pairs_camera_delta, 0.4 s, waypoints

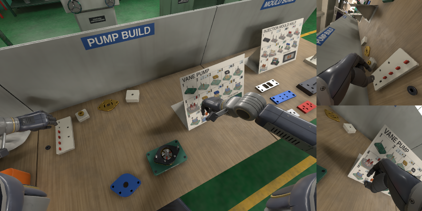R 221 48 656, 0 60 80, -39 -74 55, 5, tips 15 32 124, 16 62 126, 6 43 74, -10 41 66, -21 39 60. L -519 98 688, -7 25 97, -89 42 -17, 5, tips 15 -33 124, 15 -61 126, 6 -43 74, -10 -40 66, -22 -39 59. Base. Head 0 53. Camera 706, 0 -60 -80

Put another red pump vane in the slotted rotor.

R: position x=+0 y=+0 z=+0 rotation rx=+0.7 ry=+0.4 rz=-0.3 grip=+1 thumb thumb_x=+0 thumb_y=+0 thumb_z=+0 index index_x=+0 index_y=+0 index_z=+0 middle middle_x=+0 middle_y=+0 middle_z=-1 ring ring_x=+0 ring_y=+0 ring_z=+0 little little_x=+1 little_y=-1 little_z=-1 | L: position x=-21 y=+12 z=+24 rotation rx=+0.3 ry=-0.9 rz=-0.9 grip=+1 thumb thumb_x=+0 thumb_y=+0 thumb_z=+0 index index_x=+0 index_y=+1 index_z=+0 middle middle_x=+0 middle_y=+0 middle_z=+0 ring ring_x=+0 ring_y=+0 ring_z=+0 little little_x=+1 little_y=+0 little_z=+0 | base forward=+0 left=+0 turn_left=+0.0
